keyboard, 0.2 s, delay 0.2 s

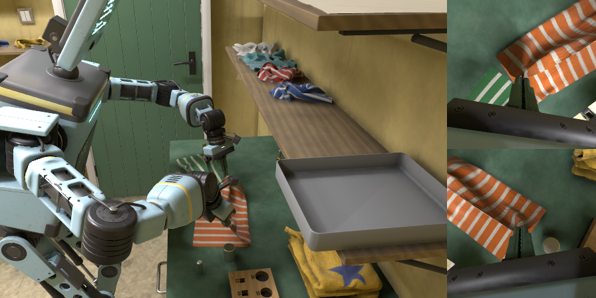R 7 712 866, 32 88 34, 72 0 -70, 2. L 3 711 1143, 20 96 -19, -70 0 -72, 2. Base. Camera 1600, 0 47 88, 100 0 0

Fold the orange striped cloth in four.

R> a18 f11 z2 L> a16 f9 i1 j2 z3
